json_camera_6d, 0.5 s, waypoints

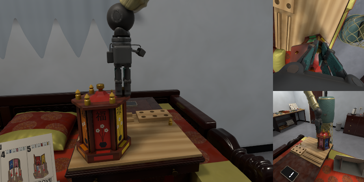R -47 -5 600, 1 97 25, 16 25 -96, 13. Base. Camera 599, -1 -97 -25
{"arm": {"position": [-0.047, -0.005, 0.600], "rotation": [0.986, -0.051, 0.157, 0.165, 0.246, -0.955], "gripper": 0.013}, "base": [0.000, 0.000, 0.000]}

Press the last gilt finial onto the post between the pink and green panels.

{"arm": {"position": [-0.047, -0.001, 0.601], "rotation": [0.986, -0.051, 0.157, 0.165, 0.246, -0.955], "gripper": 0.032}, "base": [0.000, 0.000, 0.000]}
